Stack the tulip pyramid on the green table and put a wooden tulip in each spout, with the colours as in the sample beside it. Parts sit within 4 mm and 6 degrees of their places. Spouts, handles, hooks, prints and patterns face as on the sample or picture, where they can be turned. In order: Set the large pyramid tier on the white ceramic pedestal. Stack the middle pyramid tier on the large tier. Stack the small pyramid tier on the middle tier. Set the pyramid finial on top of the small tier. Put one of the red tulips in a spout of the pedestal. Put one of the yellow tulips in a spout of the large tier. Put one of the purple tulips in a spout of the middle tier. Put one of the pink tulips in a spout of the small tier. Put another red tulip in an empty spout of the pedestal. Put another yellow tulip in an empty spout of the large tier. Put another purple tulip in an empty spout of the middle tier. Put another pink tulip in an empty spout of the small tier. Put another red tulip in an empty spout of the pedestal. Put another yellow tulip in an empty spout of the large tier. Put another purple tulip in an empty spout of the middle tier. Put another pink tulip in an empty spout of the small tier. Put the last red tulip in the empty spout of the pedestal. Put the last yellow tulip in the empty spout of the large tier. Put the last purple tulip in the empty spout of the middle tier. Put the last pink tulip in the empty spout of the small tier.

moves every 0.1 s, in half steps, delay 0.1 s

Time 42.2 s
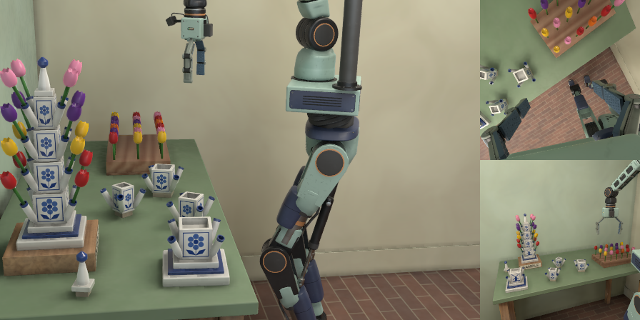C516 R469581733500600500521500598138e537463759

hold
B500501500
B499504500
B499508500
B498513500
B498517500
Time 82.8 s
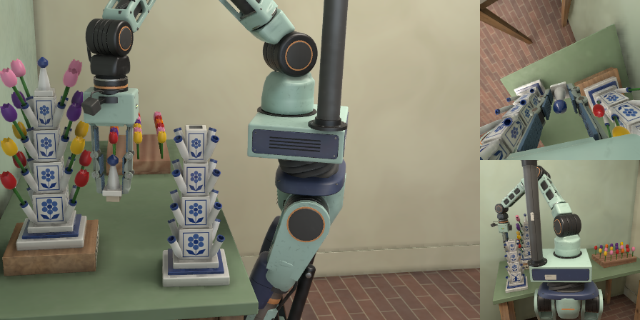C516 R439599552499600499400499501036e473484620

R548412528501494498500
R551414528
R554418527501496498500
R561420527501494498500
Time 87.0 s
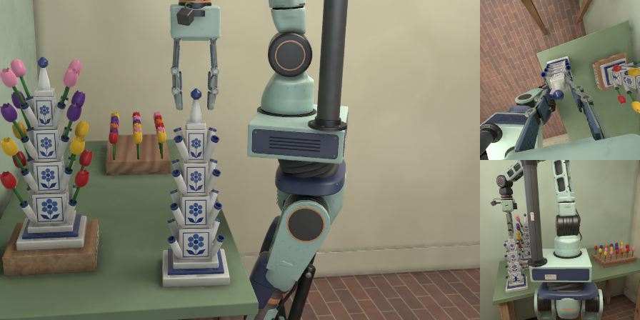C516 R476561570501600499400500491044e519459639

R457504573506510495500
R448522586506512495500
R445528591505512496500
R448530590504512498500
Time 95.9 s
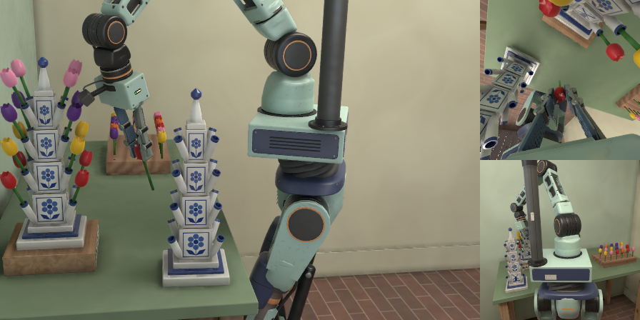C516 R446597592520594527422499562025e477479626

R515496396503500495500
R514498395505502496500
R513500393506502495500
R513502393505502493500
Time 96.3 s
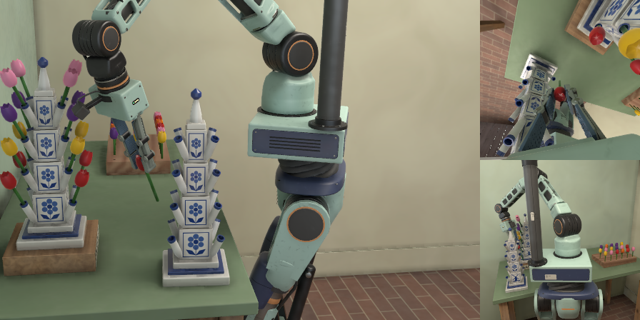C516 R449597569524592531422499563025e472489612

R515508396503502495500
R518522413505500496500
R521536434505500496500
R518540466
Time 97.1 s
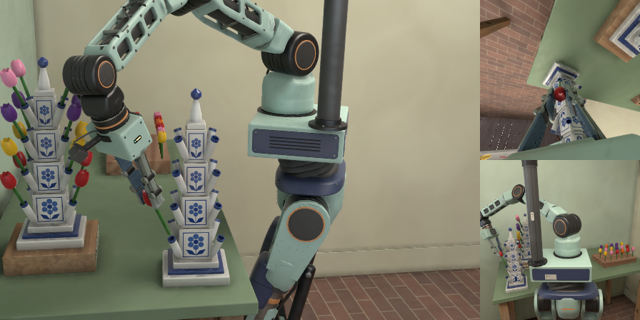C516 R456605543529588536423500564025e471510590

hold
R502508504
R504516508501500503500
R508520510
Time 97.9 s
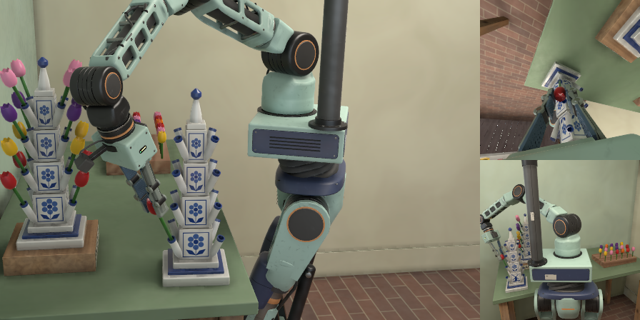C516 R458611545529589536423499564025e470510591

R509524511
R505514506
hold
hold
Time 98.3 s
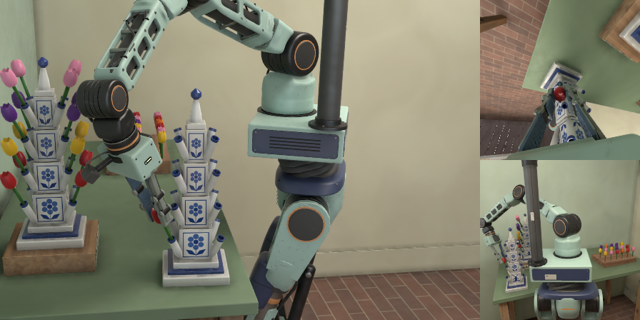C516 R460616547529589536423499564025e470511591

R498500499500500500517
hold
hold
hold
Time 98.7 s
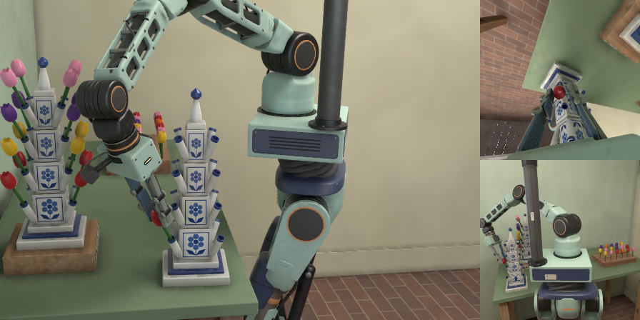C516 R459617547529589536423499564037e470511591

hold
hold
R495484494
R489466488
R482448488
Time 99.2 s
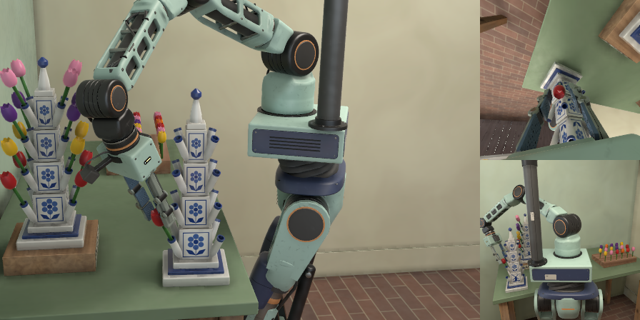C516 R459616547529589536423499564042e470511591

R476440496499500502500
R476446527496500502500
R477460565496500502500
R481476591495498504500e494432576
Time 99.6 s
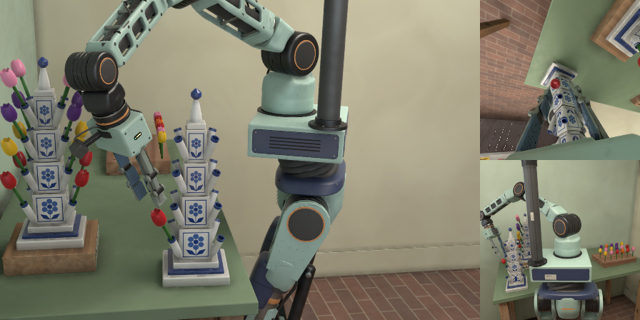C516 R455605545528589535423499564042e471505594

R483488602495498504500e499432582
R486494609495498504500e509436582
R489498609495500504500
R491500608495500504500
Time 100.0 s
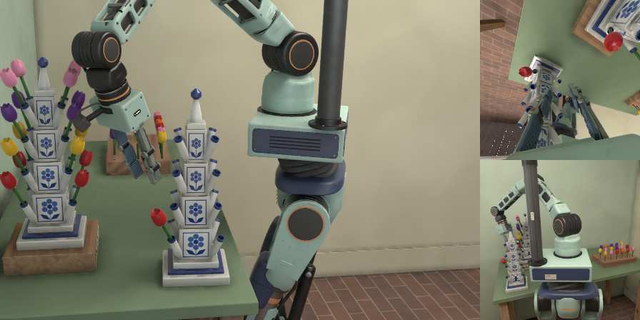C516 R451600566525591532422499563042e471490612

R493500609495498504500
R495500610495498504500
R495500610495500504500
R494500608495500504500
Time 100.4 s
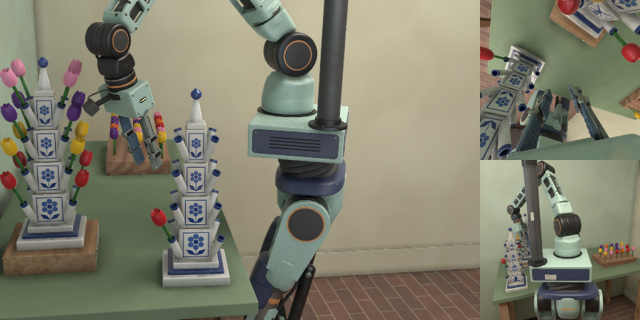C516 R449600593521594527422500562042e476479627

R495500610495498504500
R496500609495498504500
R496500609495500504500
R495500610497500505500
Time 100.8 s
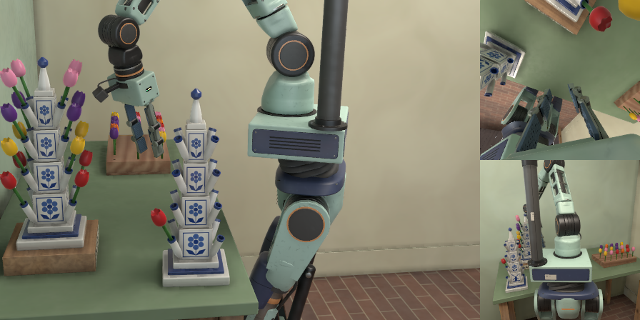C516 R448601614519596523421500562042e484472640

R496500609497498505500
R497500610495498504500
R497500610495500504500
R496502609497500505500
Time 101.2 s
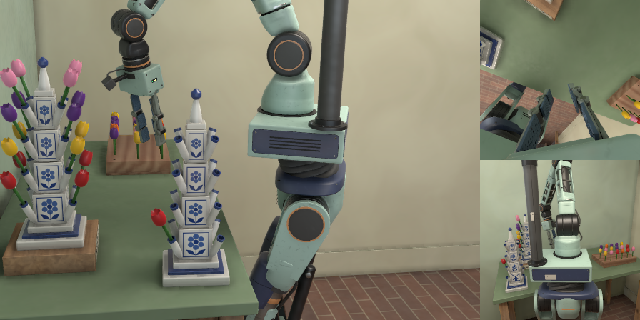C516 R447601641515597518421501561042e492468649

R496502609497498505500
R497500610495498504500
R497500610495500504500
R496502609497500505500
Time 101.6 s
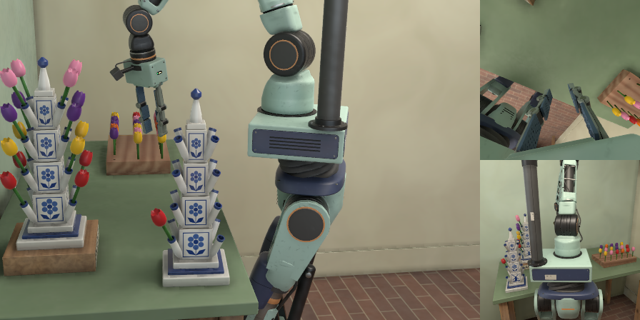C516 R446601665512598514420501560042e496466658

R496502609497498505500
R494502608495498504500
R496502609495500504500
R497502610497500505500
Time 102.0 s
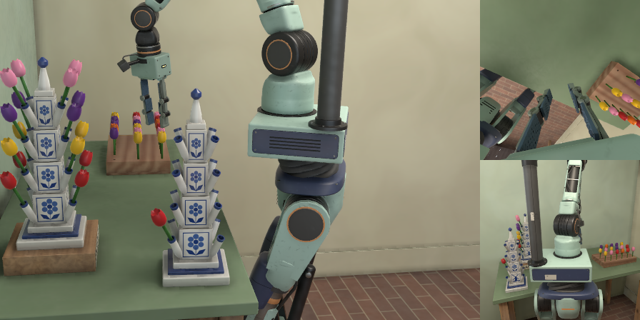C516 R445601689508599510420501560042e497468668

R497502607497498505500
R497506607497498505500e505524564
R497508610495498507500
R497512607494498505500
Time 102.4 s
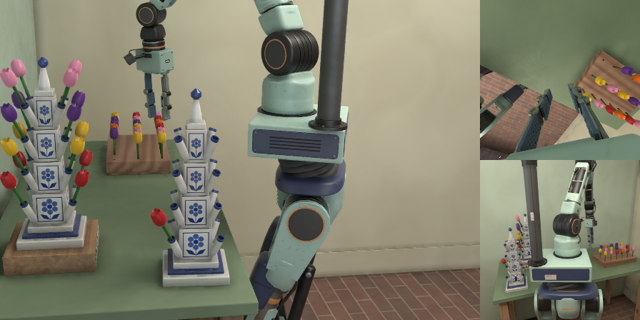C516 R444602713505600506419501559042e498472681

R495518606495500504500
R497534593497500505500
R497546578497500505500
R498544545
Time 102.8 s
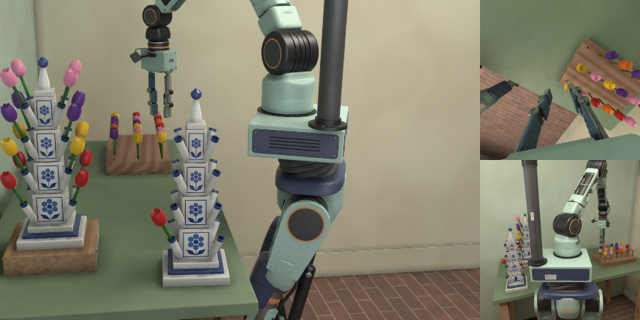C516 R444607736502600501419501559042e498481696

R499536519501500503500
R499520504
hold
hold
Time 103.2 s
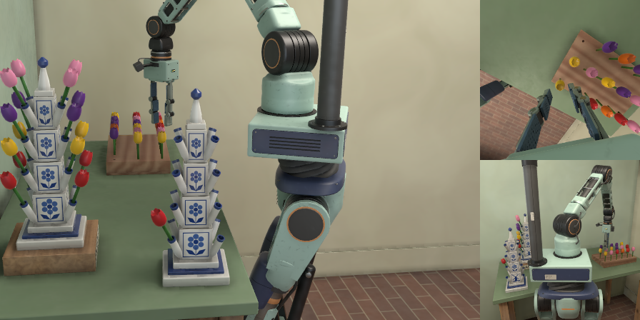C516 R443614743500600499419500558042e496487702

hold
R500516500
R500534500
R500550500
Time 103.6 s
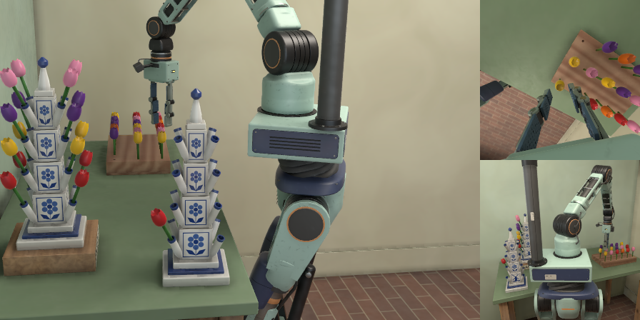C516 R443615743500600500419500558042e496488702

R500552500
R499544497
R498532499
R500516500
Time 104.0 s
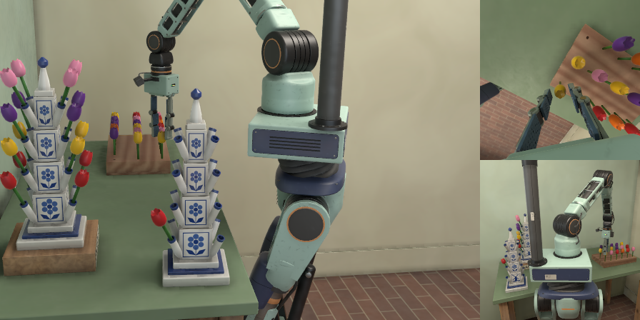C516 R443625743500600500419500558042e493493706

hold
hold
R500500500500500500460
R500500500500500500460
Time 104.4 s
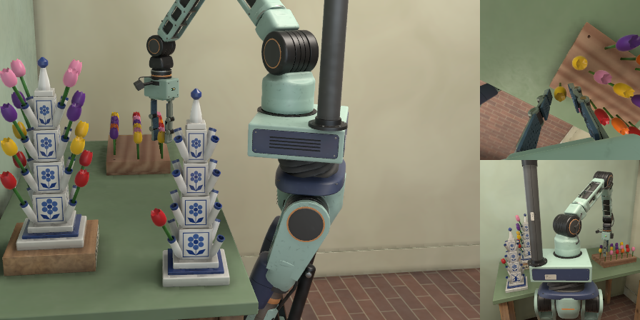C516 R443628742500600500419500558042e492494706

R500500500500500500460
R500500500500500500464
hold
hold
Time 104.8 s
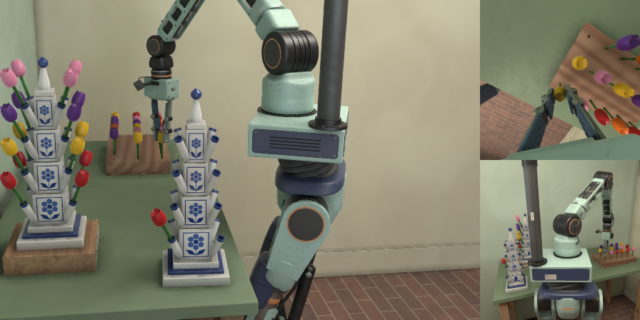C516 R443628742500600500419500559026e492495706

hold
hold
hold
hold
R500482500
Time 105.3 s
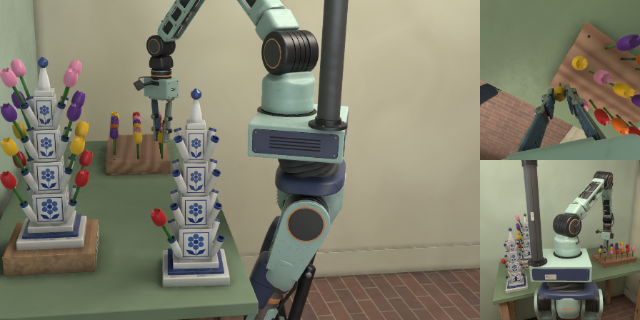C516 R443628742500600500419500558024e492495706

R500458500
R501430498
R500412493
R501412467501500498500
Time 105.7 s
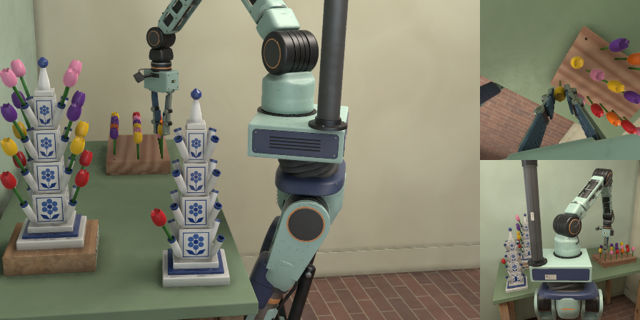C516 R443620742500600500419500558024e495490704

R503428439502500497500
R503448415503500495500
R504464399505502493500
R506474392505502493500
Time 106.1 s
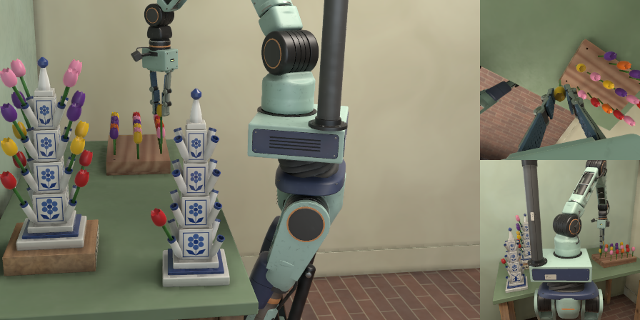C516 R444603730501600502419499558024e499477691

R504478391505500493500
R504482391503500495500
R504484389503502495500
R504486389505502493500
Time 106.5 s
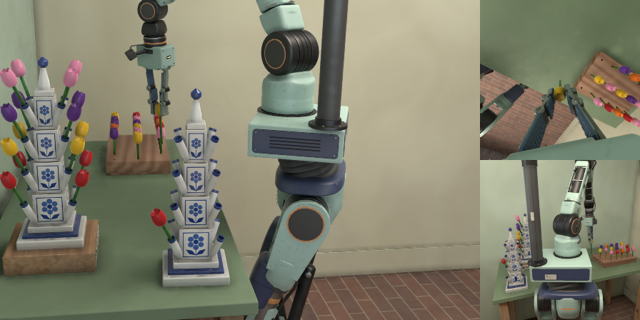C516 R445598707505600507419500559024e500469675

R504486389505502493500
R504486391503500495500
R505486390503500495500
R505486387506502495500
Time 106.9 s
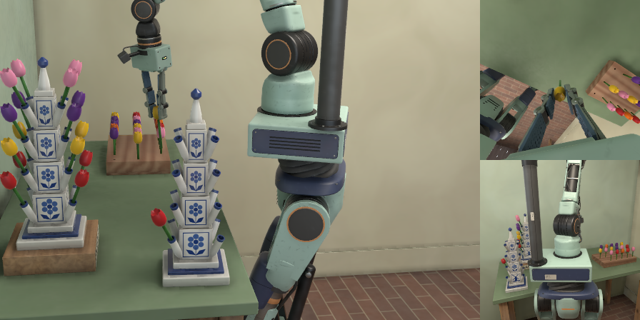C516 R446595682509599511420500560024e502465663

R504486389506502495500
R504486389503500495500
R505486390503500495500
R504486389503502495500
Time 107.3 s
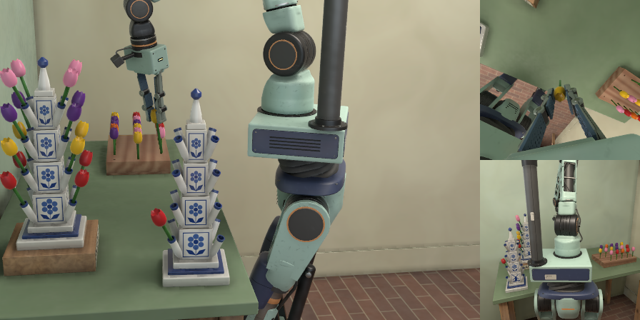C516 R447592661512598516420500561024e502463654

R502488387503502495500
R504488391505502493500
R505486390505502493500
R504486389505500496500
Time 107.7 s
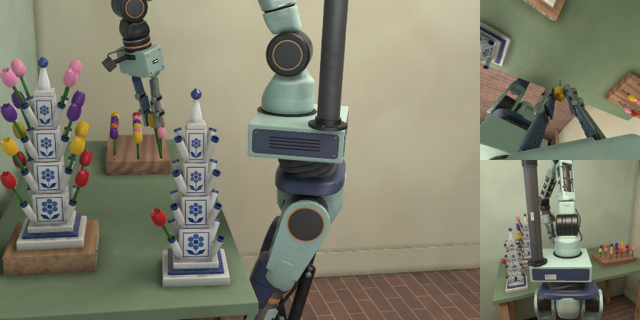C516 R448589637516597519421500561024e498465647

R503488390505500496500
R504488389503502495500
R505486387503502495500
R504486389505500496500
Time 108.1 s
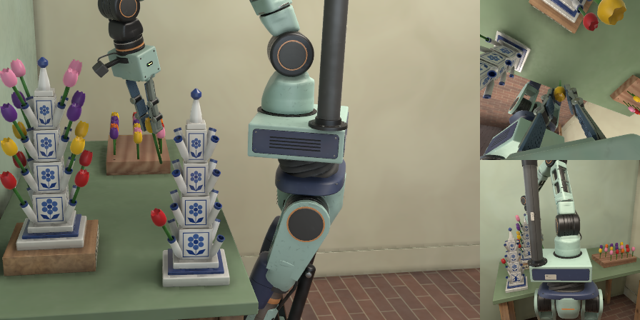C516 R449586609520595524422500562024e490469639

R505488390505500496500e452538450
R505488390506502495500
R504488391503502495500
R508490389503502495500
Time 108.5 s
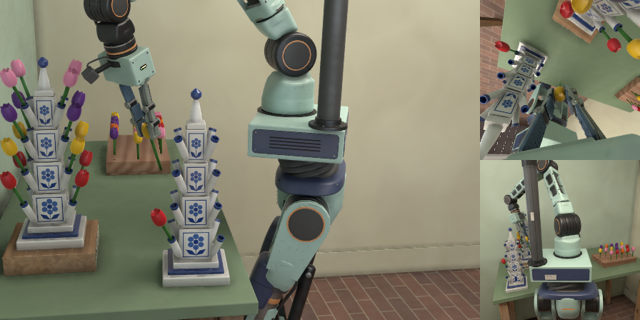C516 R450583588523593528422500562024e480477627

R509490388505502496500
R509494388505500496500
R512500394505500496500
R517514408506502495500
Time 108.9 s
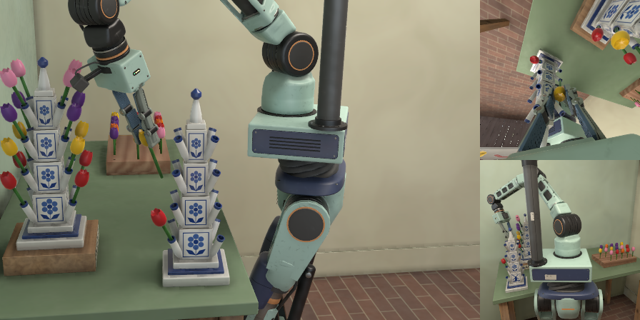C516 R452581560527591532423500563024e473489610

R520528424505502496500
R518534456502500497500
R513532487
R508520503
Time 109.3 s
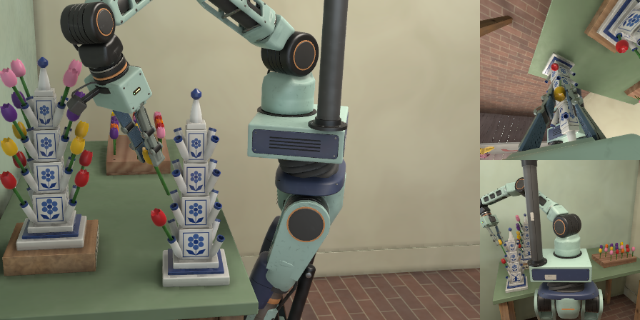C516 R456586544530588536423500564024e472502595

hold
hold
hold
R502508504
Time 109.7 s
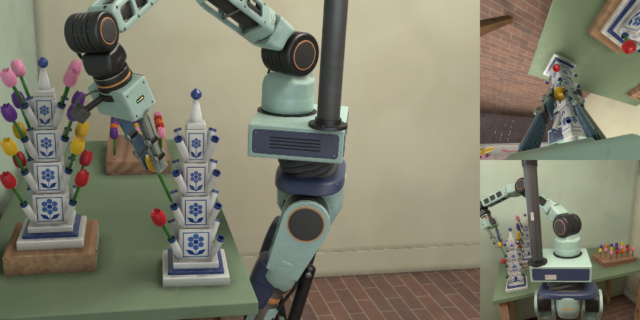C516 R457588544530588536423501564024e472502596

R504518508500502500500
R506522509
R506520509498500499500
R509524511
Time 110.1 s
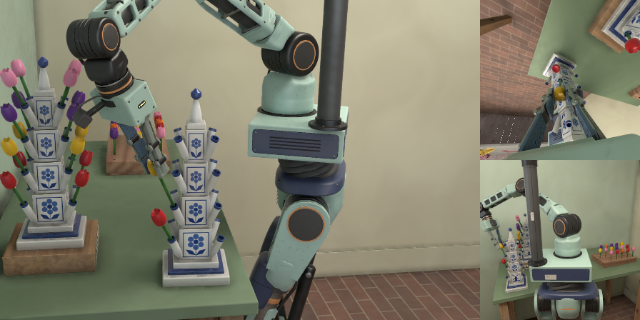C516 R458591546530588535424501564024e472502597

R511530512
R511530512
R508524510
R504514505
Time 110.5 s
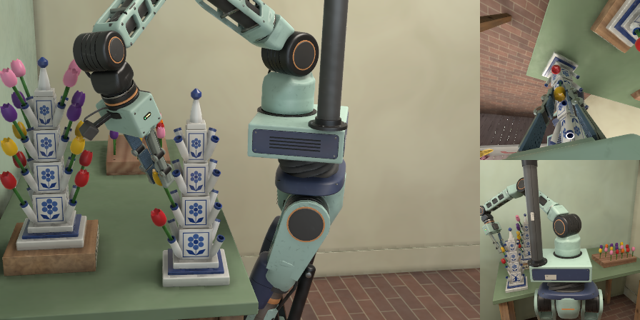C516 R460596548531588535423501564024e471501598

hold
hold
R500500500500500500517
hold
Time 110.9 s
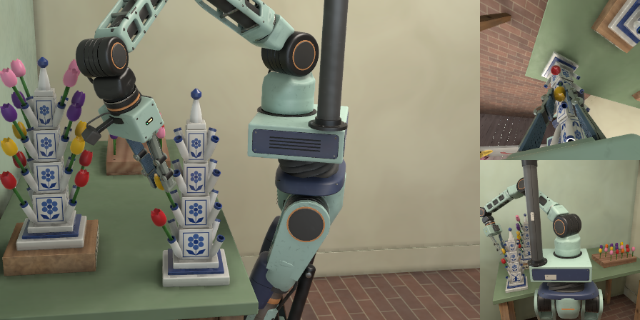C516 R461599549531589535423501564024e471501598

hold
hold
hold
hold
R495484494
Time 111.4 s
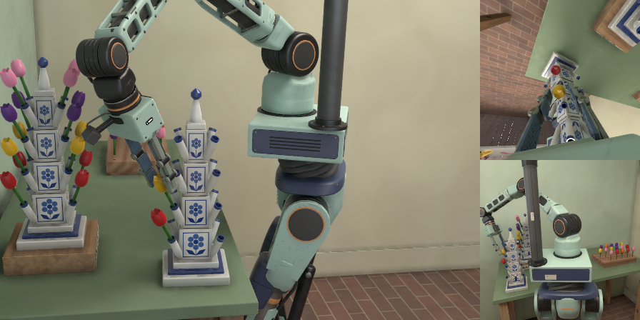C516 R461599549531589535423501564042e471501598

R487466487
R480448486500502500500
R476442496501504503500
R472450530502508508500
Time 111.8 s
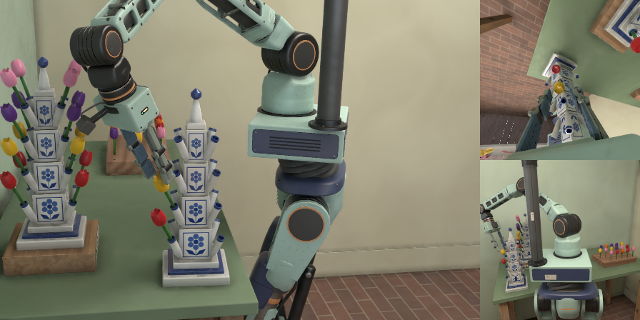C516 R458592547531589535424501565042e471501598

R471466563502514511500e501450554
R472482590502518511500
R476494602503518514500
R480500607503518514500
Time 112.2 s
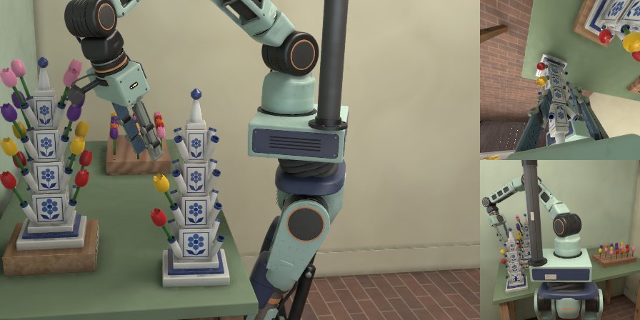C516 R452584559527590533430495572042e473491608

R480504610503520514500
R479508609503520514500
R478508606503520514500
R478508606501520513500
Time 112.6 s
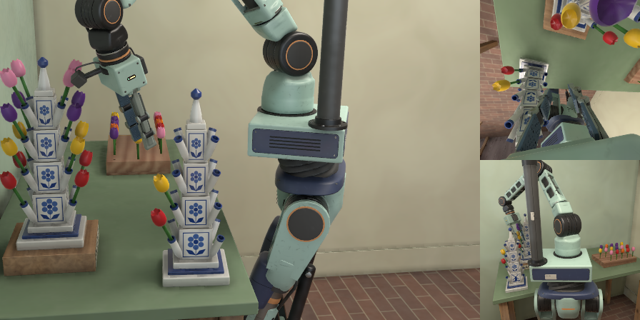C516 R448585583522593530443487581042e479478623

R478508606501518513500
R477508611501518513500
R477508608501520513500
R475510607501520513500
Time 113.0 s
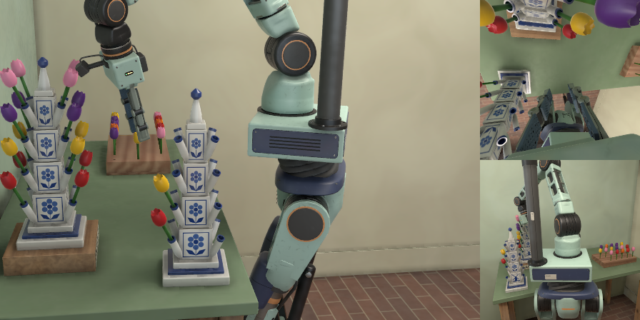C516 R443587606517595527457482588042e486471634

R474510606501520513500
R474510608501520513500
R474510606499520512500
R471510606499520512500
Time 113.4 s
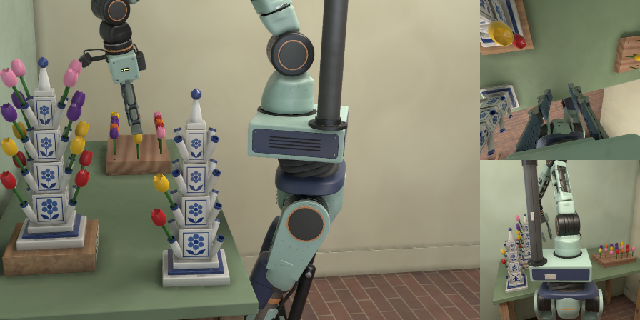C516 R437590630512596525473479594042e491468641

R471510606499520512500
R472512607499520512500
R474510606499520512500
R472510604499520512500
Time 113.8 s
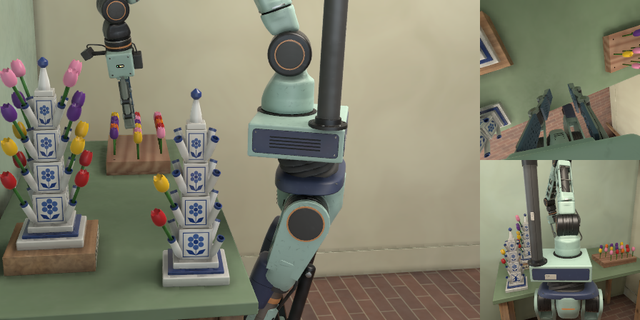C516 R431592653508597522490479597042e492467649

R472510604499520512500
R471512606499520512500
R471510606498520513500
R472512607497520512500e486518549
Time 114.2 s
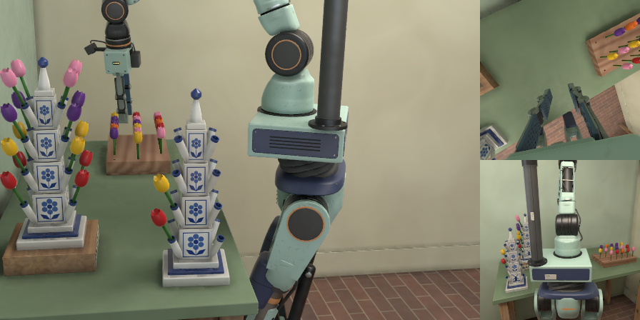C516 R425594676503598519507481598042e490469656

R472510604498520511500e484520552
R471512606498520511500
R471512606498520511500
R472512604497522512500
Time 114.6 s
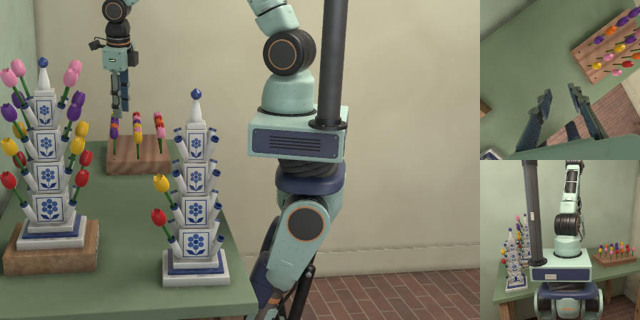C516 R419596697498599517521484596042e486473667

R472512604495522511500
R474514606496520509500
R472518604496520509500
R470522603495520511500
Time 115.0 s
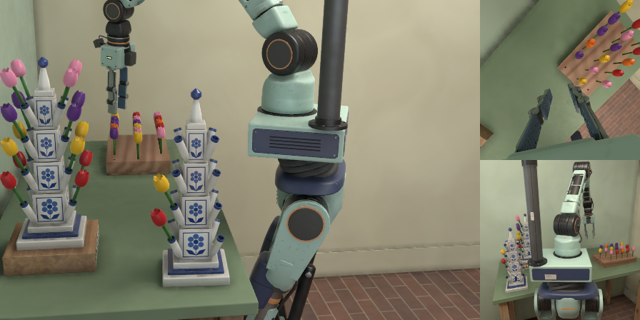C516 R413599720494599514538490592042e481481680

R473528600495520511500
R478540589496520509500
R480552571497518508500
R488550543500510507500
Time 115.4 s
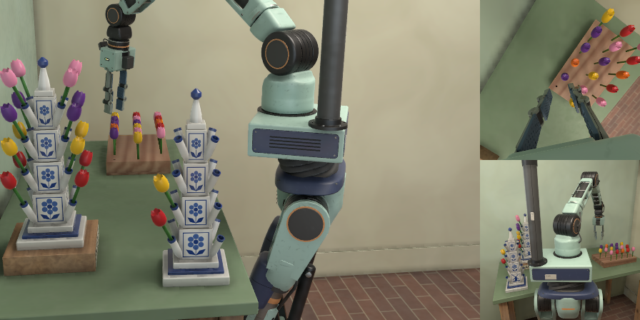C516 R406606745489599510554498584042e477494693

R495540518501506506500
R498520503
hold
hold
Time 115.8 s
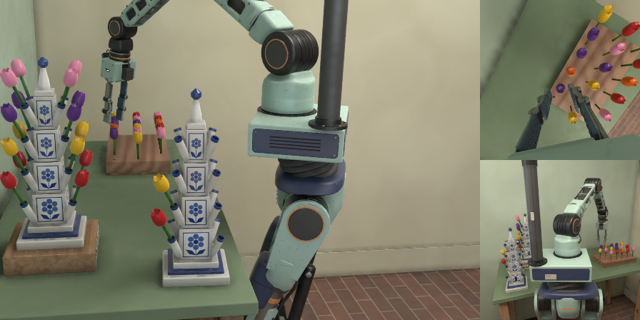C516 R405615751486598510559500581042e475501698

hold
R498514499
R498532499
R501548498
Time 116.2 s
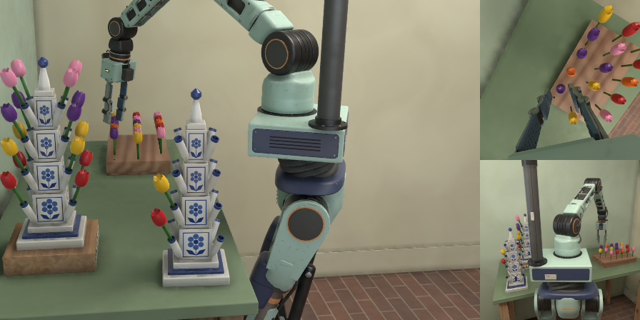C516 R405616751486598511558500581042e475501698

R500552500
R500546500
R500532500
R501516498
